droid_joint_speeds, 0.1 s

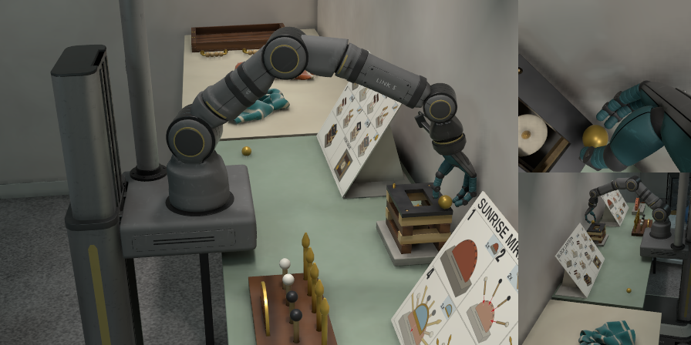R joints 13 41 0 73 4 49 -15, 576 -103 143, -34 0 -94, 94 -1 -34, 35, tips 13 15 104, 18 63 105, 3 63 105. Torso joints 556. Base. Camera 100 -1430 836, 6 91 -42, 100 -8 -3

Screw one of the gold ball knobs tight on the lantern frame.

[0.38, 0.32, 0.58, -0.47, -0.05, 0.59, -1.90, 0.57, 0.000, 0.000, 0.000, 0.000, 0.000, 0.000, 0.000, 0.000, 0.000, 0.000, 0.000, 0.000, 0.00]
